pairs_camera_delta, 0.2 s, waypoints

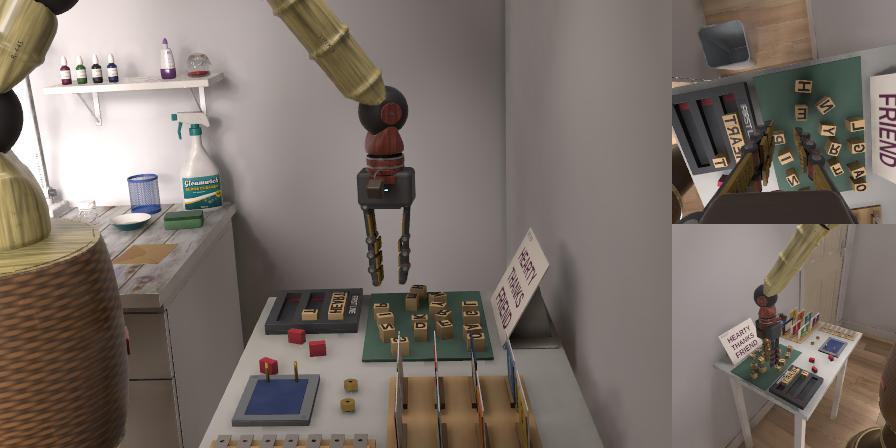R 93 82 1448, 6 96 26, 97 1 -24, 30. Base. Camera 550, -6 -96 -27

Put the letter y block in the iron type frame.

position x=+50 y=+2 z=-20 rotation rx=-0.1 ry=+1.0 rz=-0.1 | base forward=+1 left=+1 turn_left=+0.0
